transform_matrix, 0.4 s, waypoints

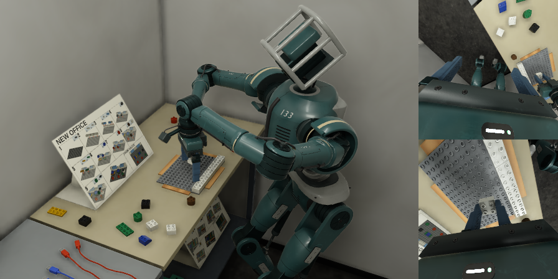R 359 -234 84, 0 -1 -100, -51 86 0, 31. L 468 111 297, 0 0 -100, 0 -100 0, 110. Base. Camera 780 1214 1103, -27 -81 -52, -95 32 1
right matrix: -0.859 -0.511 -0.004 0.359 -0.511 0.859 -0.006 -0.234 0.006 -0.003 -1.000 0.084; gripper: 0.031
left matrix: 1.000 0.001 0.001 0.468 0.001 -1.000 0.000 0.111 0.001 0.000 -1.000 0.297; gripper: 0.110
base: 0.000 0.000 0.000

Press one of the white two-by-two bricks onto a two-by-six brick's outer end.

right matrix: -0.719 -0.695 0.000 0.373 -0.695 0.719 -0.002 -0.143 0.002 -0.002 -1.000 0.071; gripper: 0.000
